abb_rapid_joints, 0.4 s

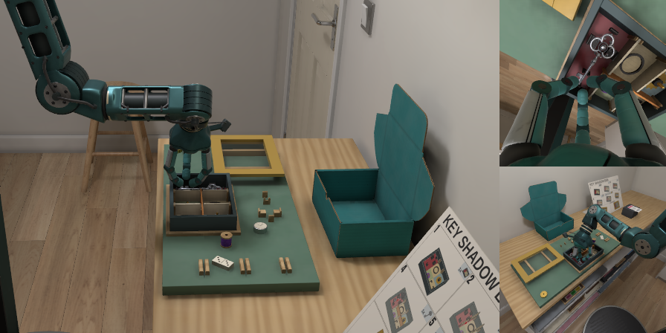R joints -9 8 85 46 -100 90, 381 141 74, -10 9 -99, 26 -96 -11, 16, tips 0 -16 152, 14 8 152, -14 8 153. Torso joints 814. Base. Camera 717 -1176 803, -13 88 -45, 98 17 5
MoveAbsJ [-8.8,7.9,85.3,46.3,-100.0,90.4], vmax, fine, tool0;
g_MoveTo 15.7;
Set_thumb [0.0,-16.3,152.1];
Set_index [13.9,8.0,152.3];
Set_middle [-14.0,8.1,152.8];
Set_torso [814.4];
Set_base [0.0,0.0,0.0];

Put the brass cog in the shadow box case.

MoveAbsJ [-9.6,7.8,89.2,46.8,-102.3,93.3], vmax, fine, tool0;
g_MoveTo 15.6;
Set_thumb [0.0,-16.4,152.1];
Set_index [13.5,8.4,152.3];
Set_middle [-14.3,8.5,152.7];
